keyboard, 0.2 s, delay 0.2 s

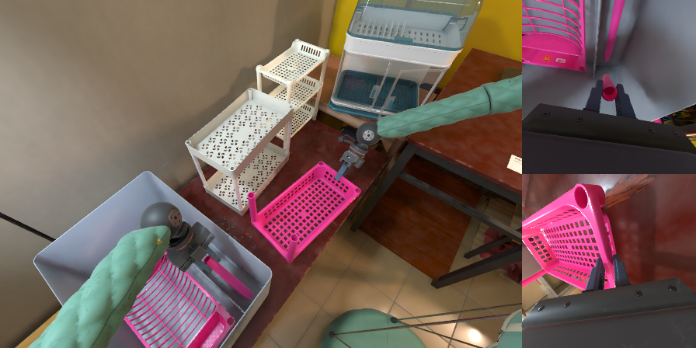R 302 843 574, -42 83 -37, 62 56 55, 16. L -158 684 184, 39 90 -20, 63 -10 77, 23. Base. Camera 904, -3 82 58, 100 3 0

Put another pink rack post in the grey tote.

R> x2 L> a9 f20 w10 x2
